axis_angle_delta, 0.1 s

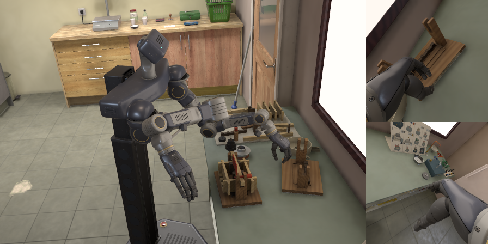R 321 -441 1118, 0 0 -100, 85 -53 0, 96, tips 15 -12 123, 21 106 124, 4 106 125, -13 107 122, -28 104 102. L 611 194 852, 2 -2 -100, -96 28 -2, 24, tips 15 -27 124, 24 -66 126, 6 -66 125, -10 -41 66, -21 -39 59. Base. Camera 676 -1363 1908, -30 83 -48, 95 31 -7

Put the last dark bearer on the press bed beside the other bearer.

right position: 0.0 0.0 0.0
left position: -3.2 3.7 0.1; rotation: -0.03 0.07 -1.00 7.5; gripper: 2.4; thumb: 0.0 0.0 0.0; index: 0.0 0.1 0.0; middle: 0.0 0.1 0.0; ring: 0.0 0.0 0.0; little: 0.0 0.0 0.0
base: 0.0 0.0 0.0
